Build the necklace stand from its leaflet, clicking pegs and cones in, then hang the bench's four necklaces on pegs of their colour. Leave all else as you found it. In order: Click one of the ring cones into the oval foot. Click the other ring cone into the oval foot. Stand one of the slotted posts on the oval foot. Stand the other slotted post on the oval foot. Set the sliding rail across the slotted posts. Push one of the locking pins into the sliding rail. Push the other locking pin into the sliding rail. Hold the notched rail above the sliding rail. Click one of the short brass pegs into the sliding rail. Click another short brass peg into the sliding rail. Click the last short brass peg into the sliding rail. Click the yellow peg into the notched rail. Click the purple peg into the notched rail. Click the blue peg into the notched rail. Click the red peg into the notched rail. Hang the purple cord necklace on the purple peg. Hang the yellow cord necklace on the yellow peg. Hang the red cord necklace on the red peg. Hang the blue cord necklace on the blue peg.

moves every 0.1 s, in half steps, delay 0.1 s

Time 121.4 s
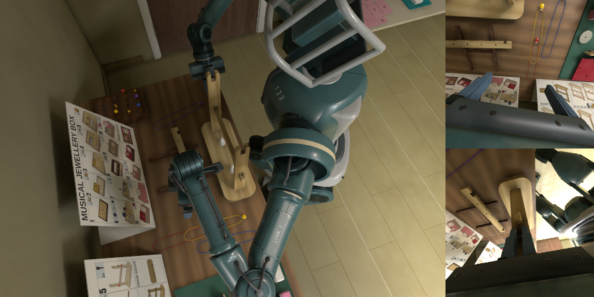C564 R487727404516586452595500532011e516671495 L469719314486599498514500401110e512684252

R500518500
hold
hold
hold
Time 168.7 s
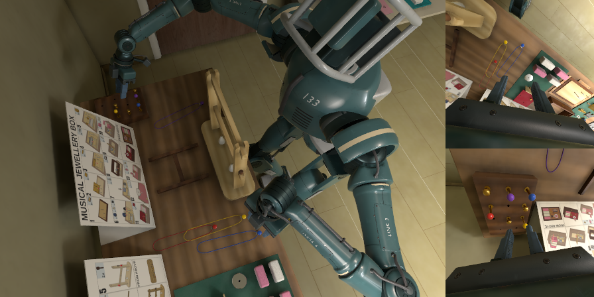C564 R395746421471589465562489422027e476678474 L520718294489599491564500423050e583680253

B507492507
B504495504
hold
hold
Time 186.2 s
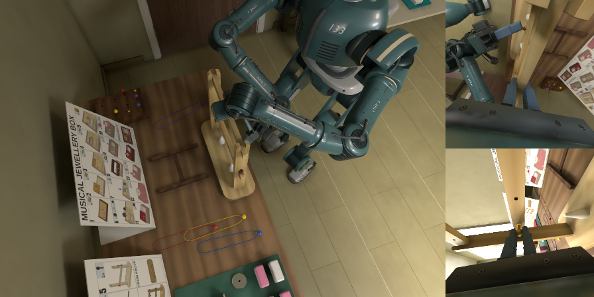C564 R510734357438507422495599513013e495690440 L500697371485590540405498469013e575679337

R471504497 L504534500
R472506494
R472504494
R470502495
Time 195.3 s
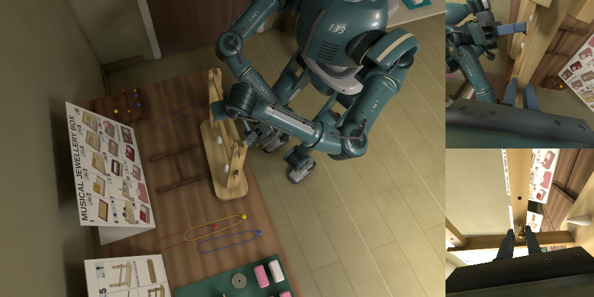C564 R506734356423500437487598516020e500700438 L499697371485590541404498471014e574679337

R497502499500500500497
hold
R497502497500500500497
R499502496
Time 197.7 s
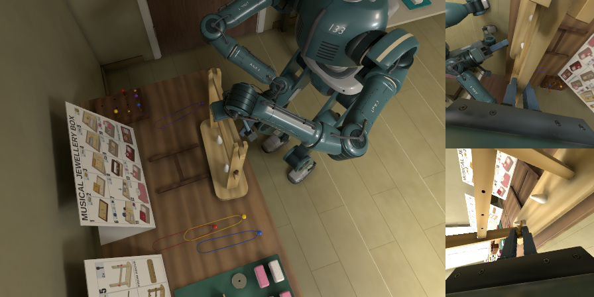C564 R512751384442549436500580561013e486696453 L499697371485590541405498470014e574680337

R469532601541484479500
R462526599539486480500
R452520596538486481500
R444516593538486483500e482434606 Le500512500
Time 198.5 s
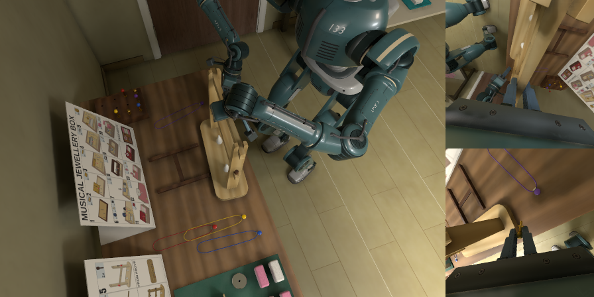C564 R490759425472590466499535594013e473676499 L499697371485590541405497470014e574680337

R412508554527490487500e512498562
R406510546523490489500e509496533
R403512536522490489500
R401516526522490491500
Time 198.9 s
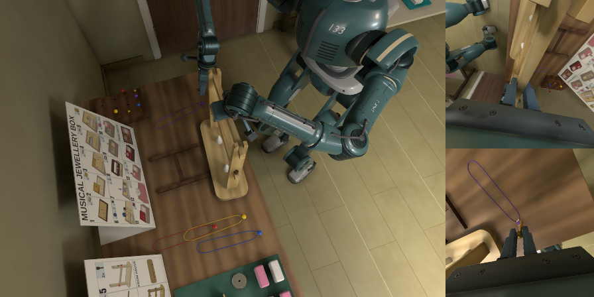C564 R468761437484597484495516599013e476674514 L499697371485590541405497470014e574679337

R401522516520492492500
R400526507517494493500
R403528504513494495500
R415530502511494496500
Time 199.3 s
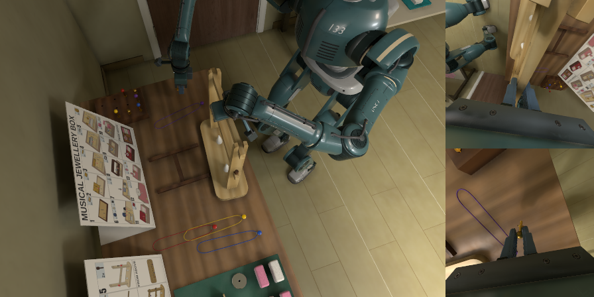C564 R449766440489599495491504599013e474676508 L499697371485590541405498470014e574679337

R444536501
R474540500502500499500e496520474
R491526499
R497510497
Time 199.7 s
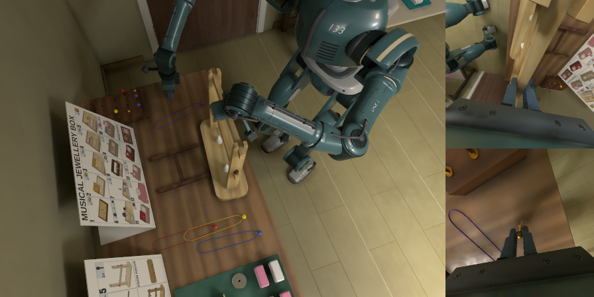C564 R439773440492600499489500599013e473681500 L499697371485590541404498470014e574679337

hold
hold
R500508500
R500514500
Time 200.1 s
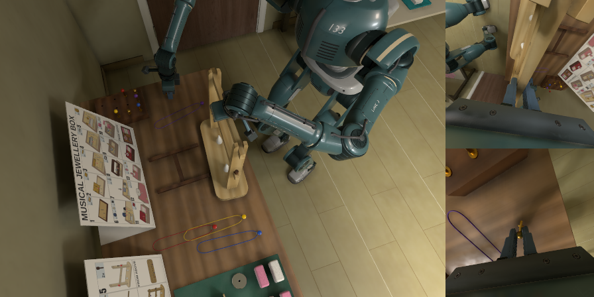C564 R439774440491600498489501599013e473681499 L499697371485590541404498470014e574679337

R500518500
R499516498
R497510499
hold
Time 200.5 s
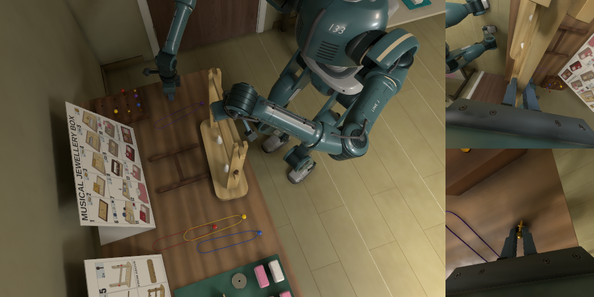C564 R439777440491600499489500599013e473683499 L499697371485590541404498470014e574679337

hold
hold
R499500498502500499510
R499500498502500499508
hold
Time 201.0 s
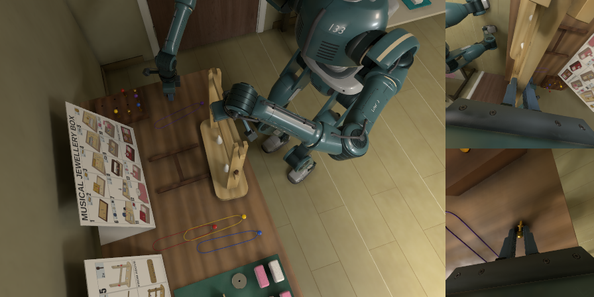C564 R439776440491600499489500599021e473683499 L499697371485590541404498470014e574679337

hold
hold
hold
R498500501500510511509
R498498501502522521500e500498511 Le501512497
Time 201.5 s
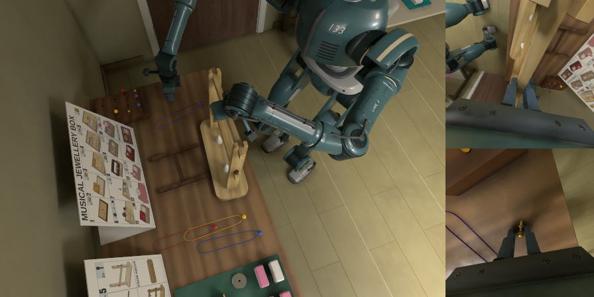C564 R439776440490600499490500599021e473683498 L499697371485590541404498470014e574679337

R498496501501526523500
R496496500501526523500
R496496500501526525500e499502498 Le499512498
R498498501504522526500e499512498 Le499512498
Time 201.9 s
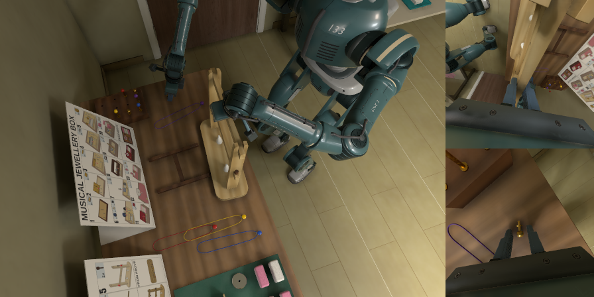C564 R438775441473596503509500600030e473682500 L499697371485590541404498470014e574679337

R497500503505514530500
R496500500504506533500
R495500498505500535500
R496500500508500536500e500518485
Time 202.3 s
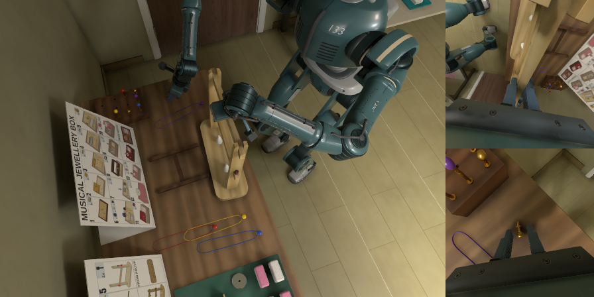C564 R438774441449585509517500599030e473684497 L499697371485590541404498470014e574679337

R496500501508500536500e502530488
R497500499508500536500
R497500499508500536500
R499498498507500534500e504532477
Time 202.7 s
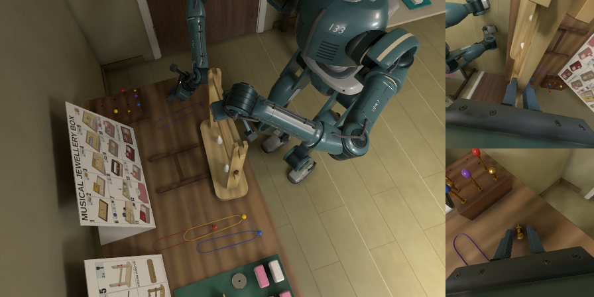C564 R438774441428568513517500598030e473689493 L499697371485590541404498470014e575679337

R499500498507500534500e507544484
R499500498506500532500
R499500498504500520500
hold
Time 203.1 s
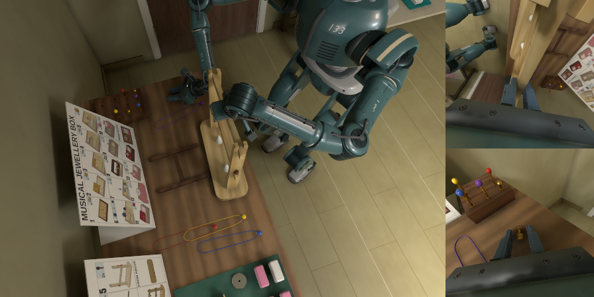C564 R438773441415551515517500599030e474696490 L499697371485590541404498470014e575679337

R498502501501500502500
R498502501
hold
hold
R499508498
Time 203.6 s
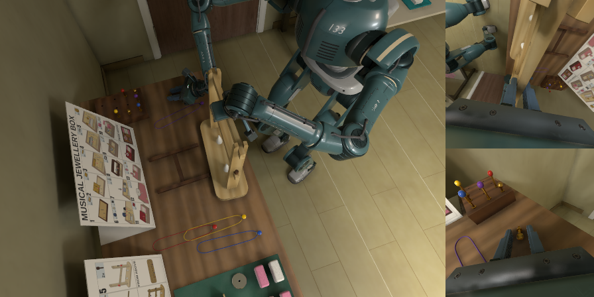C564 R438773441414550515517500599030e474697489 L499697371485590541404498470014e575679337

R499512498502500499500
R499510498
hold
hold
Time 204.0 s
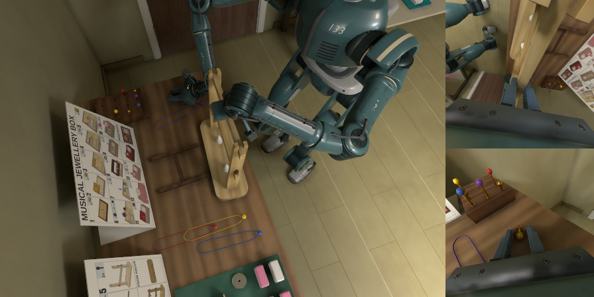C564 R438775441414550515517500599030e475697488 L499697371485590541404498470014e575679337

R499502498
R499502498501500497470
hold
R500500500
hold
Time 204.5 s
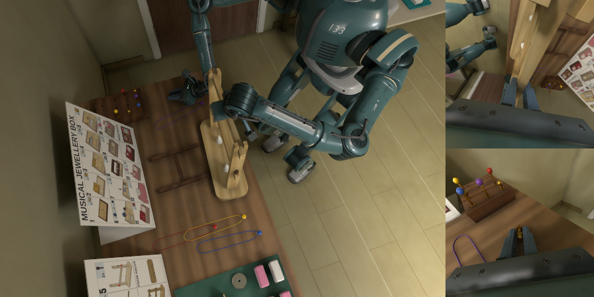C564 R438775441415550515517499599013e475697489 L499697371485590541404498470014e575679337

hold
hold
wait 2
R499482498
R501460497
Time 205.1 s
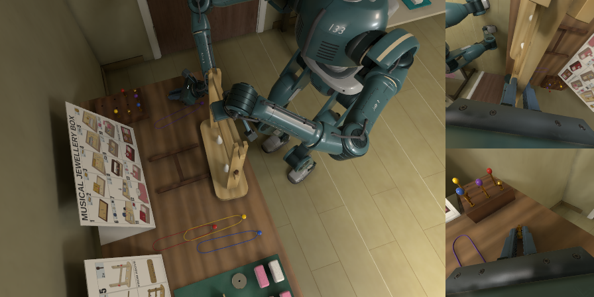C564 R438774441415550515517499599013e475697489 L499697371485590541404498470014e575679337

R507454497499498498500
R521464498500494496500
R548480496503486490500
R578494491501478487500
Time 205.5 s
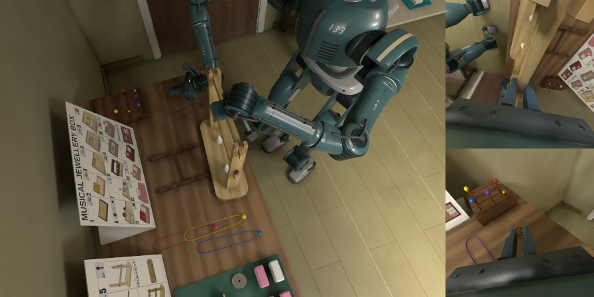C564 R442765441416552512514499599013e473692493 L499697371485590541404498470014e575679337

R595496486499474486500e498486512
R601490477497472486500
R599482467493470488500
R597476462489472489500
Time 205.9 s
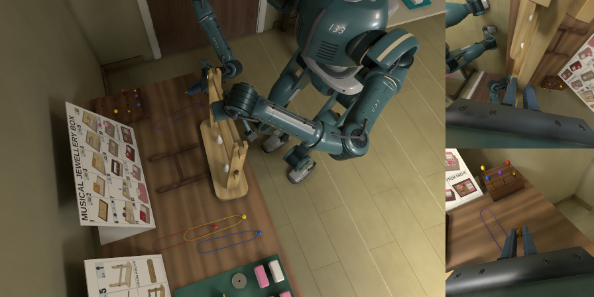C564 R463763437421561494493500600013e473689495 L499697371485590541404498470014e575679337

R594472454486474491500
R593472448484474491500
R593474446482474492500e505508457
R589476441478478494500e505512448
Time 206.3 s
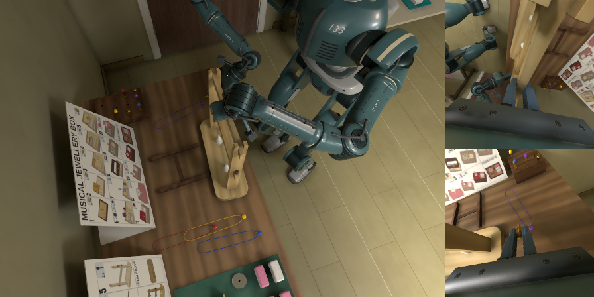C564 R484756428429564472474513596013e473689491 L499697371485590541404498470014e575679337

R586480434471482492500e511520440
R583482426467488492500e515534436
R575486419461494489500e523544433
R563488410455500490500
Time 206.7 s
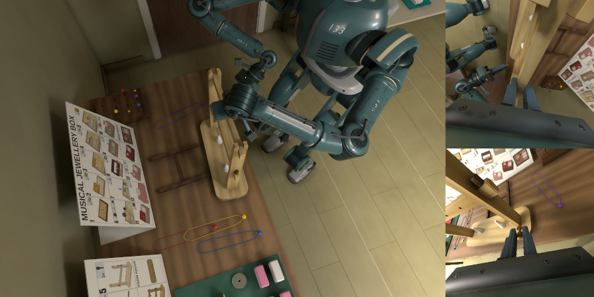C564 R505751411437558448465539585013e477697475 L499697371485590541404498470014e575679337

R550486403448508488500
R537482397445514487500
R523478396444516488500
R514472395441518487500
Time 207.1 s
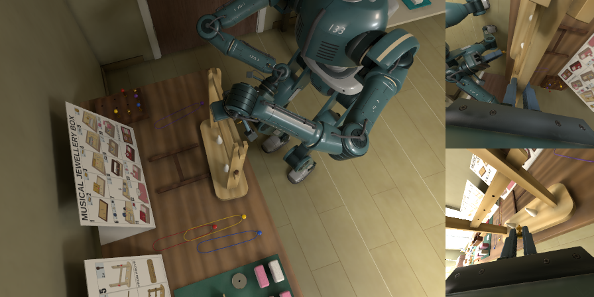C564 R514747389436539434477573565013e485708462 L499697371485590541404498470014e575679337

R507464398439520488500e547532445
R502456402438520490500e549524444
R500454408441520491500e550522448
R494460419447518491500e549520455
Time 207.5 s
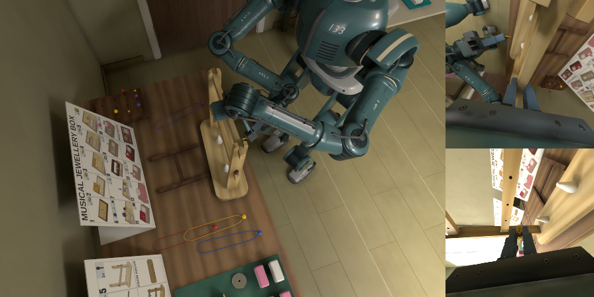C564 R516739370429517431490594532013e493713453 L499697371485590541404498470014e575679337

R477474442465510494500e525506475
R466490468487504499500
R473498485
R487500494500500500500
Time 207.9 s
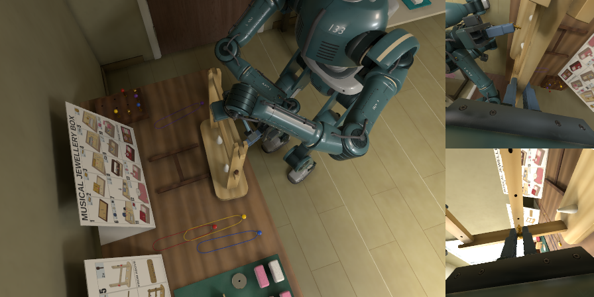C564 R512734360425505434496599512013e499715446 L499697371485590541404498471014e575679337

hold
hold
R490504496498500494500
R482504492498500490500
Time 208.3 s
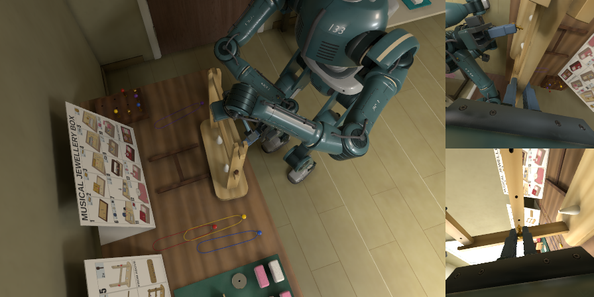C564 R511734360425505434496599512013e499715447 L499697371485590541404498470014e575679337

R482504492
R483502494
R483502494499500498500
R485502495
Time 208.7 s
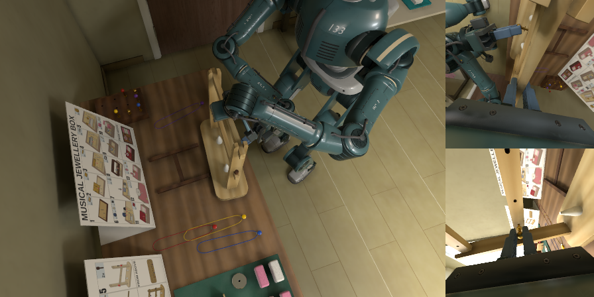C564 R507734358426507434500599511013e497715448 L499697371485590541404498470014e575679337

R488502496500500500500
hold
hold
hold
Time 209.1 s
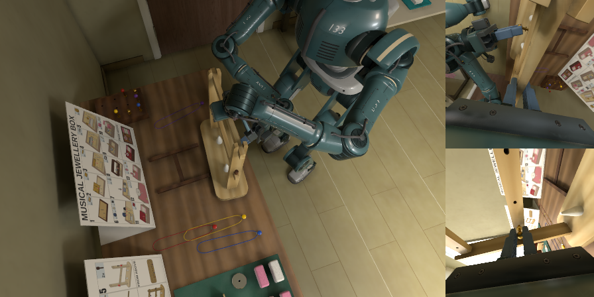C564 R507734358426508433501599511013e497715449 L499697371485590541404498471014e574679337

hold
hold
hold
R488502498
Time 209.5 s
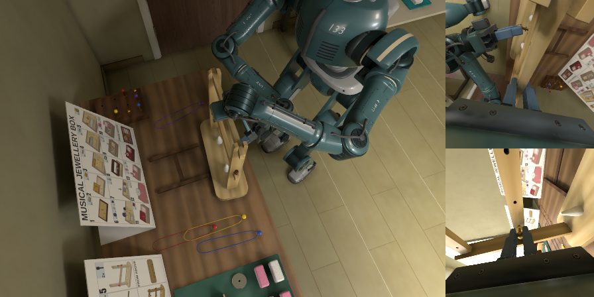C564 R507734358426508433501599511013e497715449 L499697371485590541404498471014e574679337

R486500497 L504532499
R481500495 L506532500
R476500492
R467498494 L506532500
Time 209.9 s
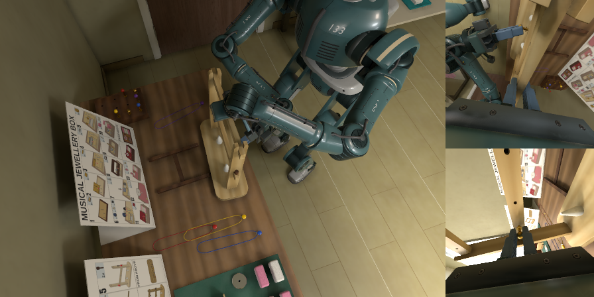C564 R507734358427508432501599511013e496715449 L499697371485590541404497471014e575679337

R460496497 L507532502
R459498499
R459500499
R458502497
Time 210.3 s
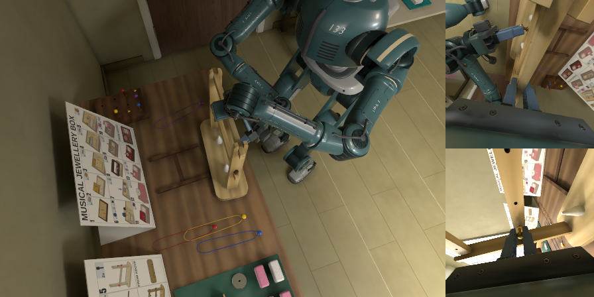C564 R506734358429508430501599511013e495714450 L499697372485590541404497471014e575679337

R457504495
hold
R462500496
hold
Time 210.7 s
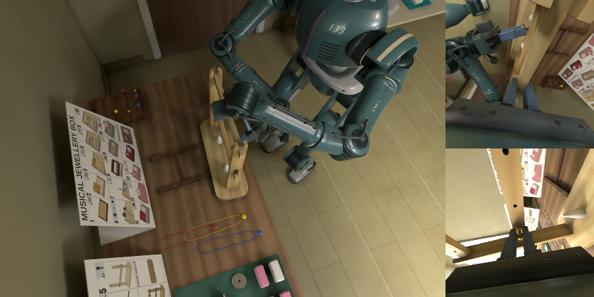C564 R505734358428508431501599511013e495714451 L499697372485590541404497471014e575679337

hold
L506532498
hold
hold
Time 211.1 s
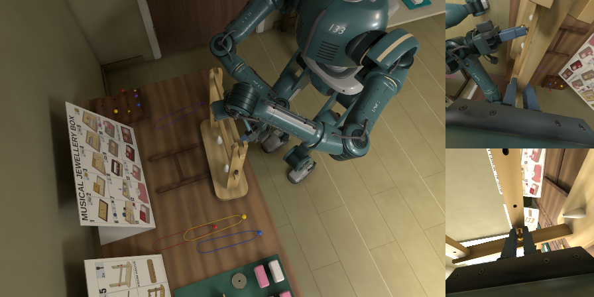C564 R505734358428509431501599511013e495714451 L499697372485590541404497471014e575679337

hold
hold
hold
hold
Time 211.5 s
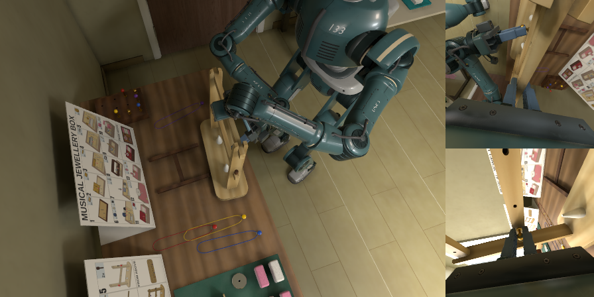C564 R505734358428509431501599511013e495714451 L499697372485590541404497471014e575679337

hold
hold
hold
hold
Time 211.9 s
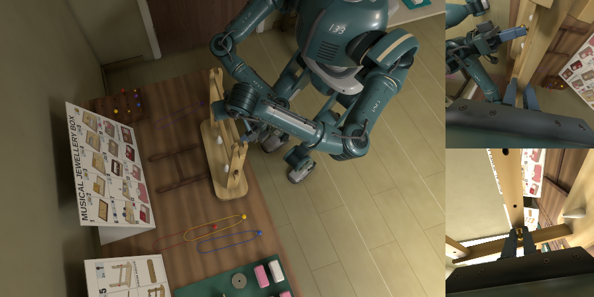C564 R505734358428509431501599511013e495714451 L499697372485590541404497472014e575679337

hold
hold
hold
hold
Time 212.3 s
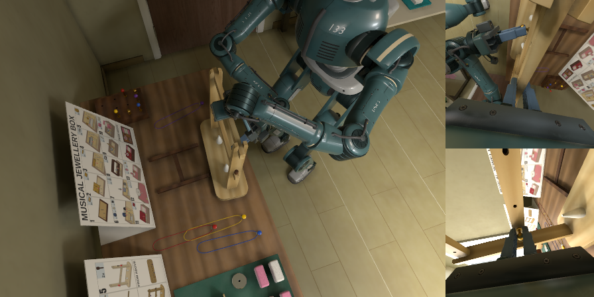C564 R505734358428509431501599511013e495714451 L499697372485590541404497472014e575679337

hold
hold
hold
hold
